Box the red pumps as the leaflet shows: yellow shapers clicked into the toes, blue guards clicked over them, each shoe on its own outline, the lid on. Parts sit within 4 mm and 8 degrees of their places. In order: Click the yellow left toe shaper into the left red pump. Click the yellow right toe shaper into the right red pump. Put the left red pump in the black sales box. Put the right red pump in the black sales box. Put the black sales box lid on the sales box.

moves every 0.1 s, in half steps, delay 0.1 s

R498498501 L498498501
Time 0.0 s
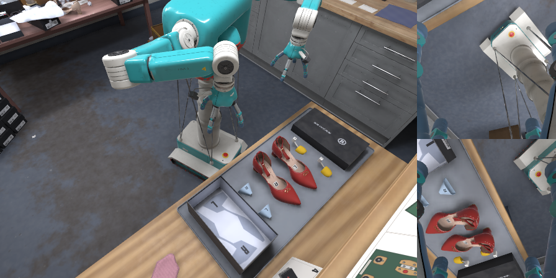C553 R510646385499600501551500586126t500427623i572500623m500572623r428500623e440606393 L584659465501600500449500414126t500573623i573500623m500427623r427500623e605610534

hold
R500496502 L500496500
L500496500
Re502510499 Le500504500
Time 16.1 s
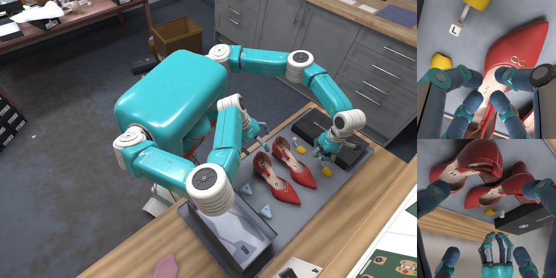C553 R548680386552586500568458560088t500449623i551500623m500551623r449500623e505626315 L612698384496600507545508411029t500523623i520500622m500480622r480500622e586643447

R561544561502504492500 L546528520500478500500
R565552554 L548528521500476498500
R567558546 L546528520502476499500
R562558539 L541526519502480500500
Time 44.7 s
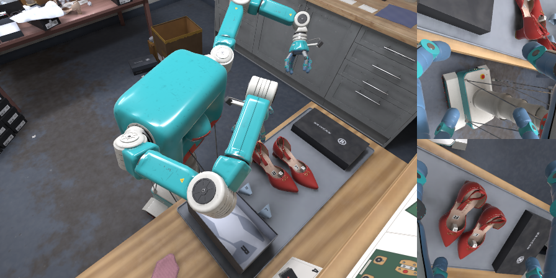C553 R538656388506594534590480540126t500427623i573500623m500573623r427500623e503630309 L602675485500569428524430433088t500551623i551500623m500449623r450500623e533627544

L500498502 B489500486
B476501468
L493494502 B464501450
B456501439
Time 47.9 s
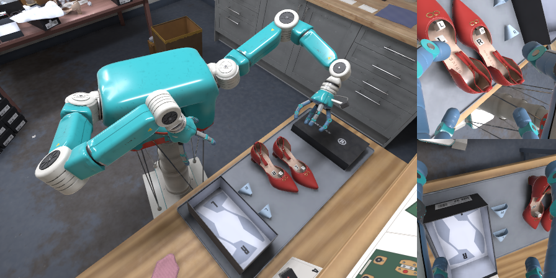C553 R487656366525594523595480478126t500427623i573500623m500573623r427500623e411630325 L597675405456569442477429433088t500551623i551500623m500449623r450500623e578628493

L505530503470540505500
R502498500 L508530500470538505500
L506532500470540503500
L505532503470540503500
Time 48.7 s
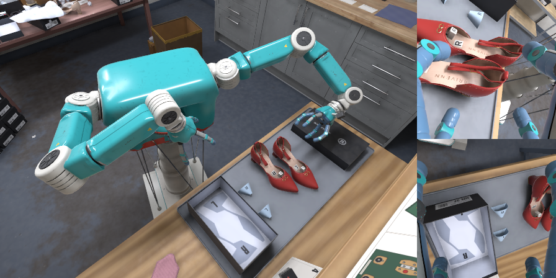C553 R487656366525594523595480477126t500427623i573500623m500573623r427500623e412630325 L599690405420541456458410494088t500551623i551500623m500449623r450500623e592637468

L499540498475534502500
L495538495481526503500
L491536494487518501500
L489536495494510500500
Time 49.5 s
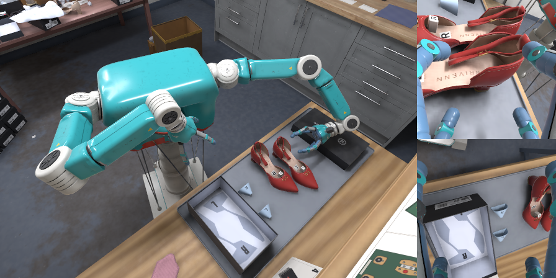C553 R487656366525594523595480478126t500427623i573500623m500573623r427500623e412630325 L595709403409531472462410522088t500551623i551500623m500449623r450500623e596650453

L498498501498500500500
hold
hold
L483502496
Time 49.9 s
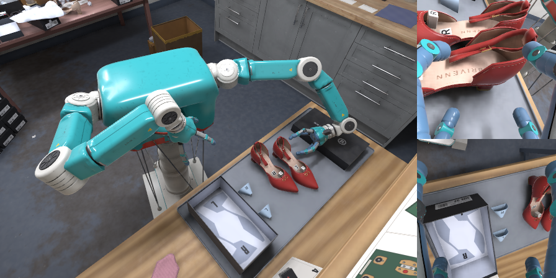C553 R487656366525594523595480478126t500427623i573500623m500573623r427500623e412630325 L595709403409531472462410522088t500551623i551500623m500449623r450500623e596649453

L465508491500500498500
L461508490
L463508491
L467510492
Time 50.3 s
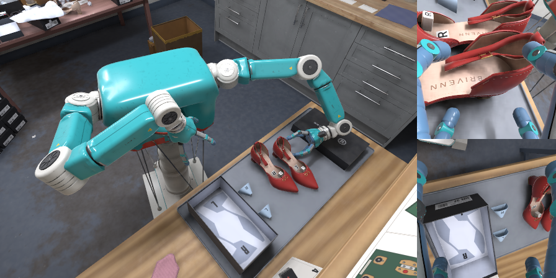C553 R487656366525594523595480478126t500427623i573500623m500573623r427500623e412630325 L588711401410532472461410522088t500551623i551500623m500449623r450500623e596648455

L471508493
L482504497
L494500500
hold
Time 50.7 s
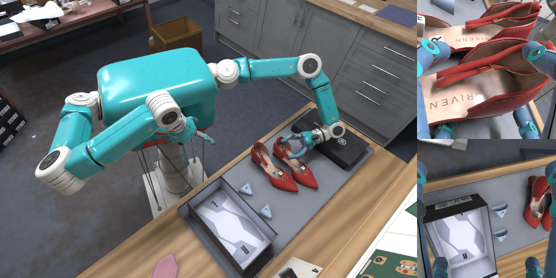C553 R487656366525594523595480478126t500427623i573500623m500573623r427500623e412630325 L583713400410532472461410522088t500551623i551500623m500449623r450500623e596648455

Lt500495500i496500500m500504500r504500500
Li495500500
Lt500495500m500505500r505500500
Lt500496500i495500500m500505500r505500500
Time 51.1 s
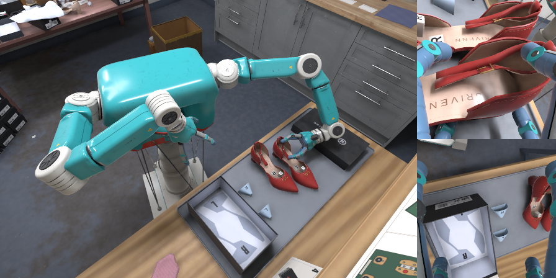C553 R487656366525594523595480478126t500427623i573500623m500573623r427500623e412630325 L583713400410532472461410522083t500548623i548500623m500452623r453500623e596648455

Li495500500m500505500r505500500
Li495500500m500505500r500500499
Lt500501500i495500500m500505500r499500500
Li495500500m500505500
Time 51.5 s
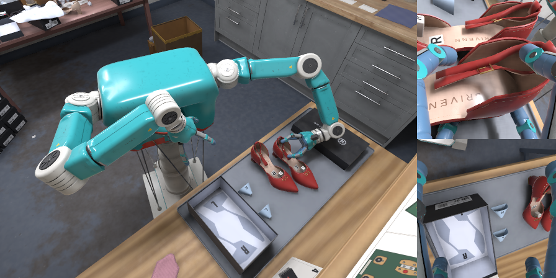C553 R487656366525594523595480478126t500427623i573500623m500573623r427500623e412630325 L583713400410532472461410522077t500548623i542500623m500458623r454500623e596648455

Li495500500m500505500
Li495500500m500505500
Li495500500m500505500
Li495500500m500505500
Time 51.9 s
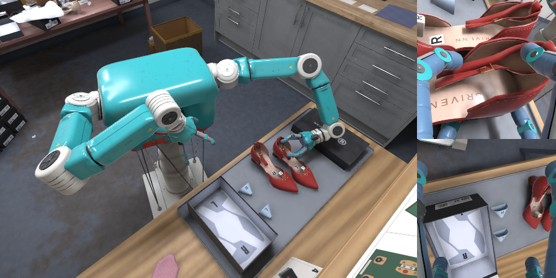C553 R487656366525594523595480478126t500427623i573500623m500573623r427500623e412630325 L583713400410532472461410522072t500549623i537500623m500463623r453500623e596648455

Li495500500m500505500
Li495500500m500506500
Li495500500m500506500
Li495500500m500506500
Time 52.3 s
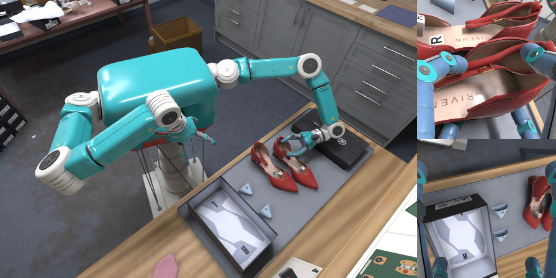C553 R487656366525594523595480478126t500427623i573500623m500573623r427500623e412630325 L583713400410532472461410522066t500549623i531500623m500469623r453500623e596648455

Li497500500m500506500
Li499500500m500506500
Lm500503500
Lt500492499i488500496m500510496r511500499
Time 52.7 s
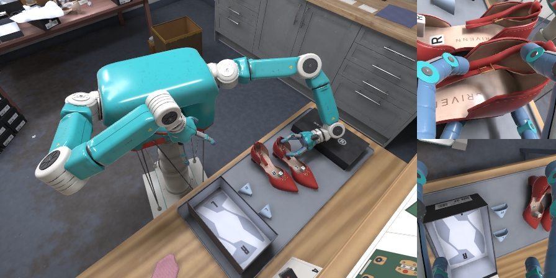C553 R487656366525594523595480478126t500427623i573500623m500573623r427500623e412630325 L583713400410532472461410522062t500549623i531500624m500473624r453500623e596648455

Lt500491499i487500495m500511495r512500498
Lt500490499i485500495m500513495r514500498
Lt500491499i484500495m500514494r514500498
Lt500491499i483500495m500515494r515500498
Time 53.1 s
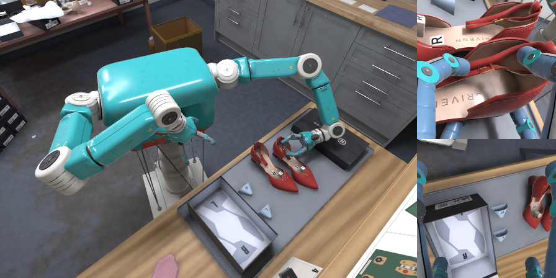C553 R487656366525594523595480478126t500427623i573500623m500573623r427500623e412630325 L583713400410532472462410522057t500545623i529500623m500474623r456500623e596648455

Lt500490499i482500494m500517493r516500498
Lt500490499i481500493m500518492r518500497
Lt500489499i480500493m500519492r519500497
L500492502502500500500t500488499i478500492m500520491r521500497
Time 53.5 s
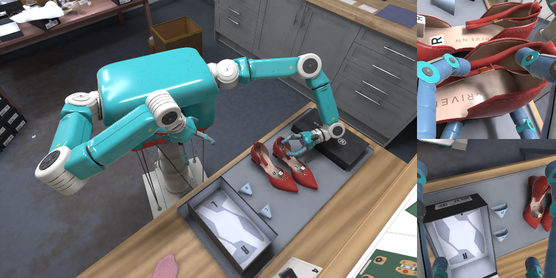C553 R487656366525594523595480478126t500427623i573500623m500573623r427500623e412630325 L583713400409532472462410522056t500543623i529500623m500474623r456500623e596648455

L503460497507502506500t500487498i477500491m500522490r522500496
L509426490512502509500i479500491m500523489r523500495
L512408486515500512500t500489497i478500490m500524488r525500494
L508408485515500514500t500489497i477500489m500525488r526500494
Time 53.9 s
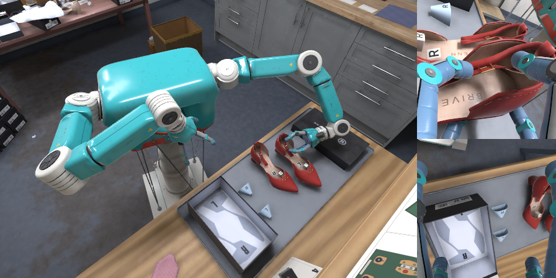C553 R487656366525594523595480478126t500427623i573500623m500573623r427500623e412630325 L585700398407528475468406514051t500539623i526500622m500475623r456500623e595644456

L498416483515500514500t500488497i476500489m500526487r527500493e497474495
L483428477514500512500t500488497i475500488m500527486r529500493
L456446470508500508500t500487497i474500487m500528485r530500492
L431468464507500506500t500486496i473500486m500529484r531500491
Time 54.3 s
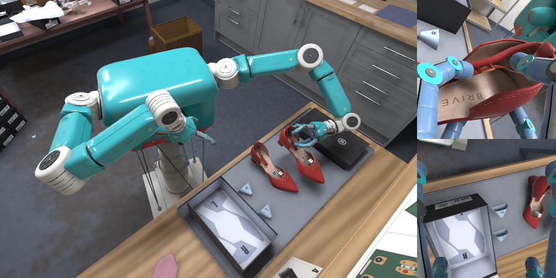C553 R487656366525594523595480478126t500427623i573500623m500573623r427500623e412630325 L581686393405522477476403505049t500537622i525500622m500475623r457500623e594639456

L414478457505500505500t500485496i472500485m500530483r532500490
L406482455503500505500i471500484m500531482r533500489
L402484454503500505500t500484495i470500483m500532481r535500489
L403484452503500503500t500484495i469500482m500533480r536500488
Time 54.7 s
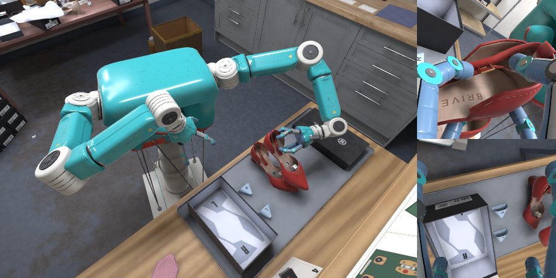C553 R487656366525594523595480478126t500427623i573500623m500573623r427500623e412630325 L561682382404519478481402501048t500536622i525500622m500475623r457500623e594638455

L403484452503500503500t500483494m500534479r537500487e499490465
L404486455503500503500t500482494i467500480m500535478r538500486e498492458
L411492461503500503500t500482494m500536477r539500486
L425502472503500505500t500481494i466500479m500536476r540500485
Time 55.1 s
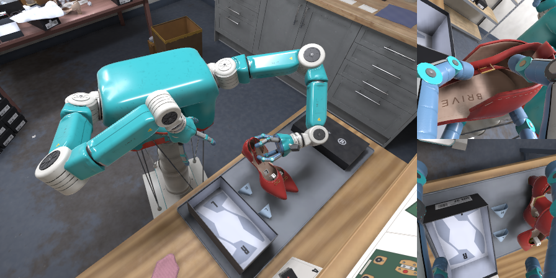C553 R487656366525594523595480478126t500427623i573500623m500573623r427500623e412630325 L541680372404517479483401498047t500535622i525500622m500475623r457500623e594637447

L440524491503500505500i465500478r541500484
L455544507503498503500
L468558519503498503500
L478558523503500503500
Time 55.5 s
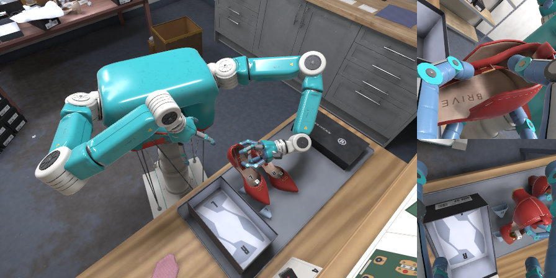C553 R487656366525594523595480478126t500427623i573500623m500573623r427500623e412630325 L530689372403515479486401495046t500535622i525500622m500475623r457500623e595641442

L487536517
L496510507
L500498502
hold
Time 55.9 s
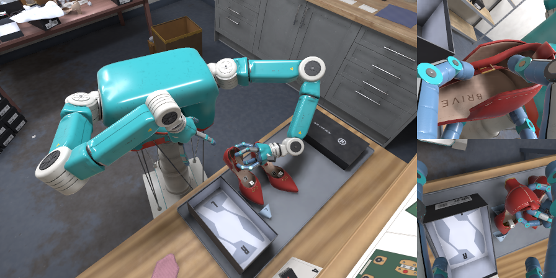C553 R487656366525594523595480478126t500427623i573500623m500573623r427500623e412630325 L528694374403514480487401494046t500535622i525500622m500475623r457500623e595644442

L500500500500500502500e500500494
L505510495496498507500e500514485
R500498502 L510520492493498513500e501530482
L511526488492498506500e500528484
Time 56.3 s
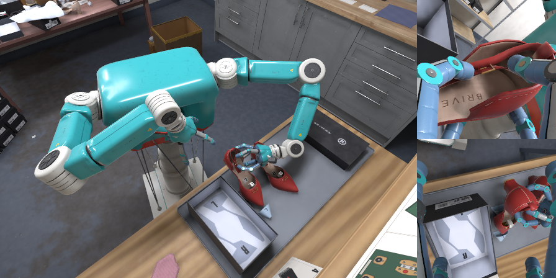C553 R487656366525594523595480478126t500427623i573500623m500573623r427500623e412630325 L530697373403509479492400496046t500535622i525500622m500475623r457500623e595647439

L512526486490500498500e499520481
L509524488487500493500e498512485
L509524490485500488500
L511524488485500488500
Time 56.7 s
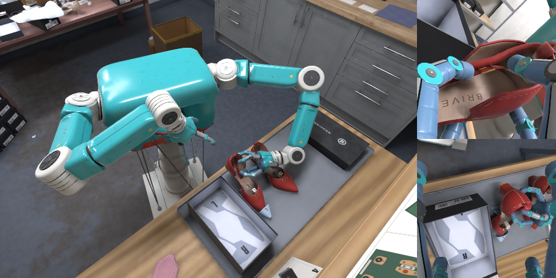C553 R487656366525594523595480478126t500427623i573500623m500573623r427500623e412630325 L532703370403511478487401505046t500535622i525500622m500475623r457500623e595650436

L512522486486500488500
L515518483488500489500
L517514482490500491500
L518510480493500494500
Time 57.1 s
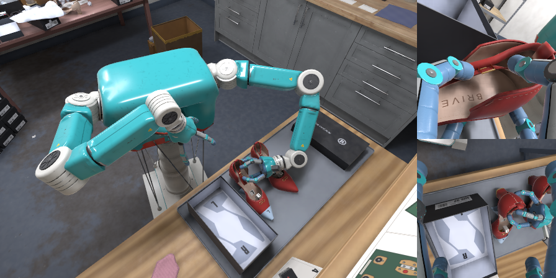C553 R487656366525594523595480478126t500427623i573500623m500573623r427500623e412630325 L536708366404517477480403513046t500535622i525500622m500475623r457500623e594653434

L518506480495500497500
L512502486
hold
hold
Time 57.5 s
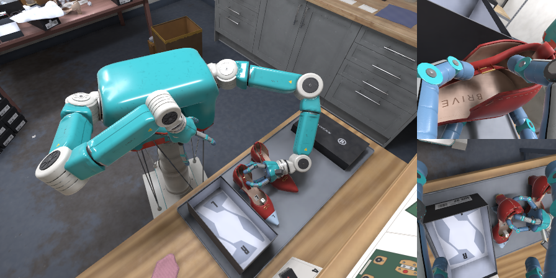C553 R487656366525594523595480478126t500427623i573500623m500573623r427500623e412630325 L538709363404518476478404515046t500535622i525500622m500475623r457500623e594654431

hold
L506476491510500509500
L515456483522500518500
L518448478526500521500
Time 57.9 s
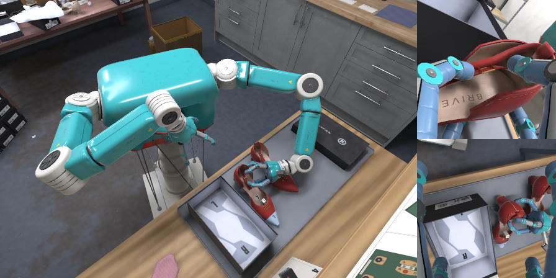C553 R487656366525594523595480478126t500427623i573500623m500573623r427500623e412630325 L540705361403513477485401508046t500535622i525500622m500475623r457500623e594653430

L521448476526500521500e493488478
L523450475525500523500
L524452471525500523500
L526456470525500523500
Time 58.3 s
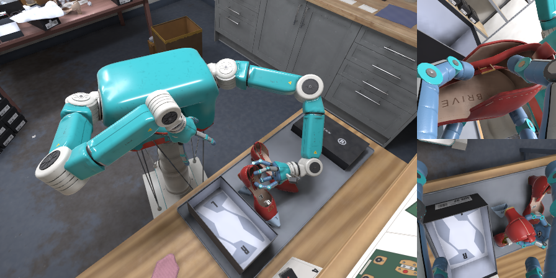C553 R487656366525594523595480478126t500427623i573500623m500573623r427500623e412630325 L545694355402501479502401488046t500534622i525500622m500475623r457500623e592652426

L526458470528500522500
L527460466528500522500i466499479m500537476r541499484
L530464464525500523500
L532468463525498523500i466499479r541499484
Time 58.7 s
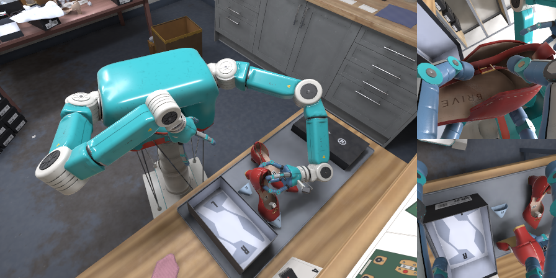C553 R487656366525594523595480478126t500427623i573500623m500573623r427500623e412630325 L552686347403489478518407469046t500534622i525500622m500475623r457500623e590654420

L532472463526498521500i466499479r541499484
L535474461528500522500i466499479r541499484
L533478461526500521500i466499479r541499484e479520462
L521492476515498514500i466499479r541498484
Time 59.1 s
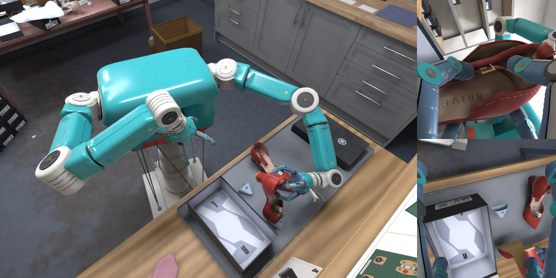C553 R487656366525594523595480478126t500427623i573500623m500573623r427500623e412630325 L559680338406477474533418452046t500534622i525500622m500475623r457500623e586658412

L508506492i466499479r541498484
L502514499i466499479r541498484
L503520497i466498479r541498484
L505524495i466498479m499537476r542498484
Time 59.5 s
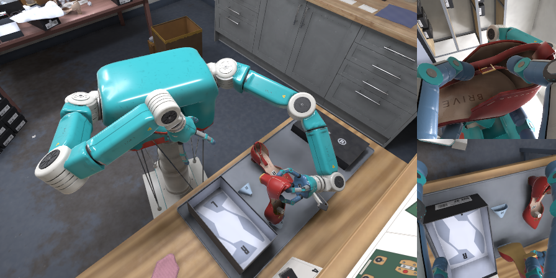C553 R487656367525594523595480478126t500427623i573500623m500573623r427500623e412630325 L560680337407475474535420452045t500534622i524500622m500475623r456500623e585661410

L505528495
L505530497r542500484
hold
Lm500536476
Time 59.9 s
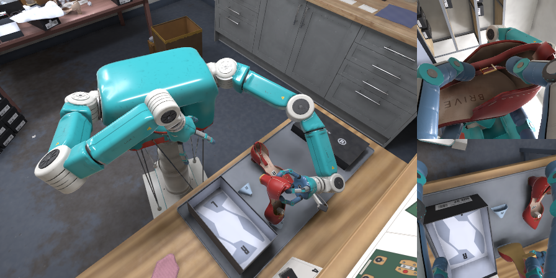C553 R486656367525594523595480478126t500427623i573500623m500573623r427500623e412630325 L560680337407474474536420452044t500533622i523500622m500475623r456500623e585662410

hold
L505522497503500495500
L504506501505502489500
L501488502507504481500
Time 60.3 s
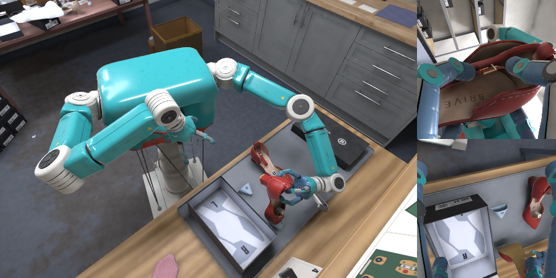C553 R487656367525594523595480478126t500427623i573500623m500573623r427500623e412630325 L560680337406477475533420450044t500533622i524500622m500475623r456500623e585660410

L497476503506508477500
L490468506503512472500i466500478r541500484
L482474506503516464500
L479482501505520456500e483442479
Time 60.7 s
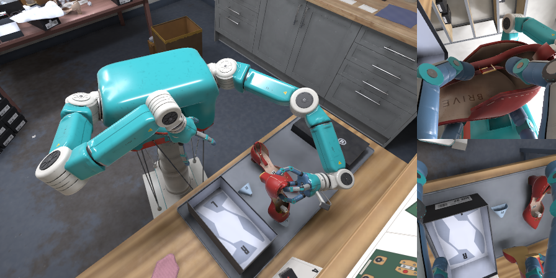C553 R487656366525594523595480478126t500427623i573500623m500573623r427500623e412630325 L558676338402499483511417445044t500532621i524500622m500475623r456500623e585651409

L480486499508520454500e477440478
L477486500506520454500
L473486501507522450500
L471488501507522448500
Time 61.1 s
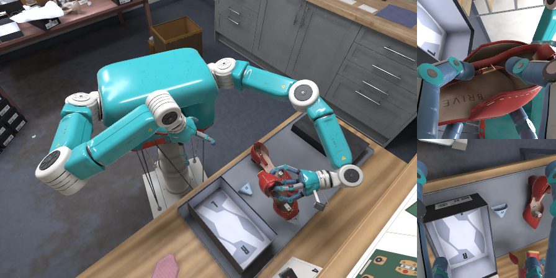C553 R487656366525594523595480478126t500427623i573500623m500573623r427500623e412630325 L554675338406534499473424441044t500532621i524500622m500475623r456500623e580638404

L465490499509522449500
L461494500509522451500
L457498499506522454500e453446475
L454502501505520456500e451448475
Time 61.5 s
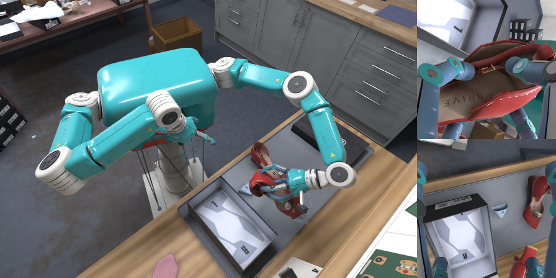C553 R487656366525594523595480478126t500427623i573500623m500573623r427500623e412630325 L546675337426565516439444444044t500532621i524500622m500475623r456500623e571626398

L450506502507518458500e450456477
L444510500506516462500e448462476
L438516501505516464500e447470474
L427518502505516464500e447480472
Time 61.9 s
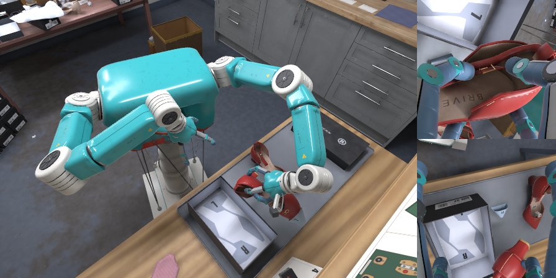C553 R487656366525594523595480478126t500427623i573500623m500573623r427500623e412630325 L535679337451582528419468451044t500532621i524500622m500475623r456500623e559618393

L419522502506516462500
L413526500505518458500
L411528502505518458500
L415526501506516460500
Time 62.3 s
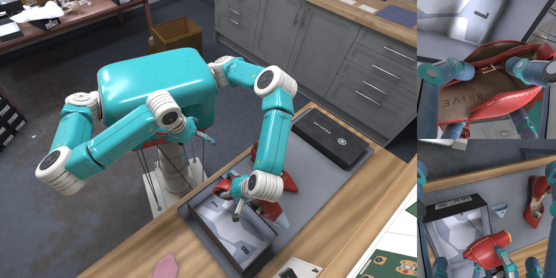C553 R487656366525594523595480478126t500427623i573500623m500573623r427500623e412630325 L517685337482591537408497462044t500532621i524500622m500475623r456500623e542615385

L448514501505510474500
L483502502
hold
hold
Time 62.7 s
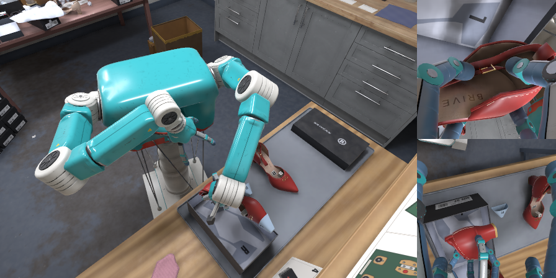C553 R487656366525594523595480478126t500427623i573500623m500573623r427500623e412630325 L511688337493592539406508466044t500532621i524500622m500475623r456500623e534616382

L498518501t500487495i468500480m501534479r538500487
L498542501500498500500t500491497i473500484m501530483r533500490
L500556502t500494499i476500488m501526487r528500493
L501556502t500496499i479500489m501524488r525499494e497526487
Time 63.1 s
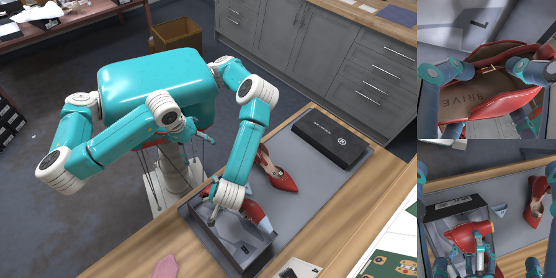C553 R487656366525594523595480478126t500427623i573500623m500573623r427500623e412630325 L511696337493592539406507465045t500533622i524500622m500475623r456500623e535620380

L501556504t500497500i481500491m501522490r523499496e497526489
L499554504t500498500i482500492m502520491r521499496e499528489
L501554504i483500492m502519491r520500496e501530490
L501548502t500499500i483500493m502518492r519500497e502528492
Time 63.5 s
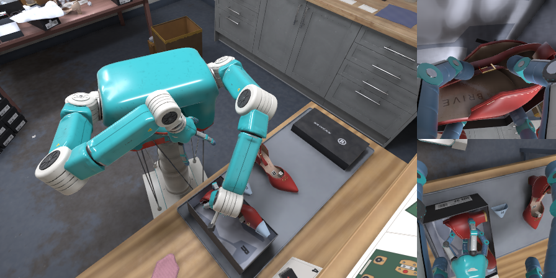C553 R487656366525594523595480478126t500427623i573500623m500573623r427500623e412630325 L511709337493592539406508465046t500534622i525500622m500475623r456500623e535626378

L501534504t500499499i484500493m502518492r518500497
L499520504m502517492
L500508502m502517492r517500497
Lt500499500m502517493
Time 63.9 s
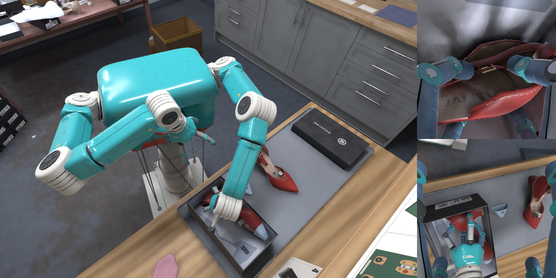C553 R487656366525594523595480478126t500427623i573500623m500573623r427500623e412630325 L511715338493592539406508465046t500534622i525500622m500475623r456500623e535630376

Li485500493m502517493
Lm502517493
L500496502t500499500i488500495m502513495r513500498
L500498502t500500499i496500499m501504499r504500500
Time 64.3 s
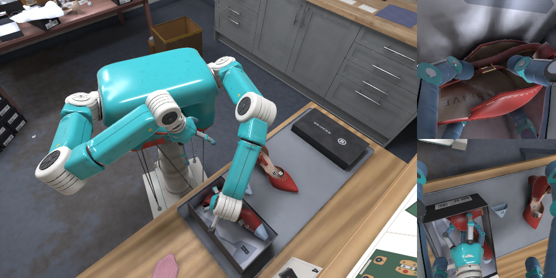C553 R487656366525594523595480478126t500427623i573500623m500573623r427500623e412630325 L511715338493592539406508465046t500534622i525500622m500475623r456500623e535630376

L500500502500500498500t500501500i501500500m500499500r499500500
Lt500503500i502500500m500498500r498500500
Lt500504501i503500500m500497500r497500500
L500496502t500505500i504500500m500497499r496500500
